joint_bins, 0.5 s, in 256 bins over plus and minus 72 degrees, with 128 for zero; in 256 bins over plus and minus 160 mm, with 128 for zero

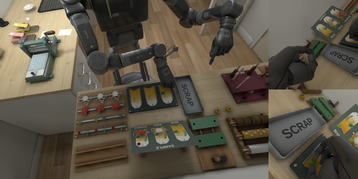R joints 64 -3 -97 90 26 -84 90, 392 145 21, 1 0 -100, 99 16 1, 4, tips 17 33 107, 18 60 107, 6 44 68, -10 41 61, -21 40 55. L joints 1 38 31 115 74 -85 -32, 392 384 162, 23 -16 -96, -80 54 -28, 0, tips 33 -78 94, 29 -110 122, 6 -40 64, -10 -38 59, -22 -38 55. Torso joints 374. Base. Camera 786 -104 747, -50 6 -86, 28 96 -9

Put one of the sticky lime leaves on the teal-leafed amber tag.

122 127 132 124 123 125 129 4 128 128 128 128 128 128 128 128 128 128 128 128 128 128 128 128 128 128 128 128 128 128 0 128 128 128 128 128 128 128 128 128 128 128 128 128 128 128 129 128 128 128
